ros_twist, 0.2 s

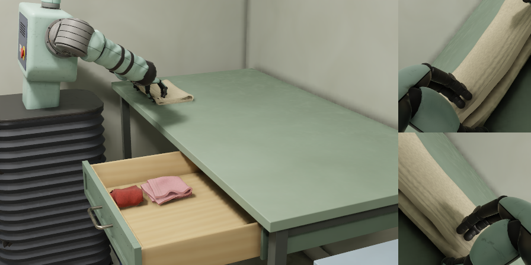R 472 169 819, 30 3 -95, 95 10 30, 33, tips 13 16 104, 18 61 105, 4 63 105. L 469 360 819, 28 -9 -96, -91 29 -29, 37, tips 13 -14 104, 18 -64 106, 3 -63 105. Base. Camera -248 -1935 1445, 37 87 -33, 92 -40 0

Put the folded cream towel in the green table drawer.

right_twist: {linear: {x: 0.011, y: 0.002, z: -0.003}, angular: {x: 0.00, y: 0.00, z: 0.00}}
right_gripper: {position: 0.026}
right_thumb: {thumb_x: 0.001, thumb_y: 0.010, thumb_z: 0.000}
right_index: {index_x: 0.000, index_y: -0.008, index_z: 0.000}
right_middle: {middle_x: 0.000, middle_y: -0.015, middle_z: 0.000}
left_twist: {linear: {x: 0.013, y: -0.007, z: -0.004}, angular: {x: 0.00, y: 0.00, z: 0.00}}
left_gripper: {position: 0.028}
left_thumb: {thumb_x: 0.000, thumb_y: -0.006, thumb_z: 0.000}
left_index: {index_x: -0.001, index_y: 0.018, index_z: 0.000}
left_middle: {middle_x: 0.000, middle_y: 0.015, middle_z: 0.000}
cmd_vel: {linear: {x: 0.000, y: 0.000}, angular: {z: 0.00}}
